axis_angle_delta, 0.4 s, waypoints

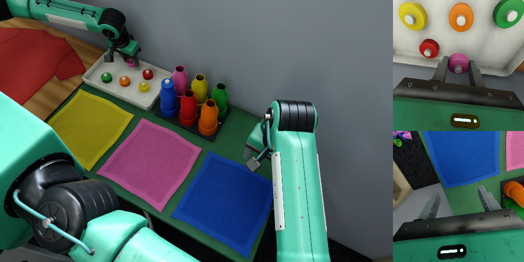R 419 -475 211, 1 2 -100, 0 100 2, 77. L 600 148 57, 21 2 -98, -10 99 0, 40. Base. Camera 76 -476 841, 44 26 -86, 56 -83 4

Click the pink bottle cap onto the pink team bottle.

right position: 0.0 0.0 0.0
left position: -0.3 -8.3 12.8; gripper: 0.0
base: 0.0 0.0 0.0
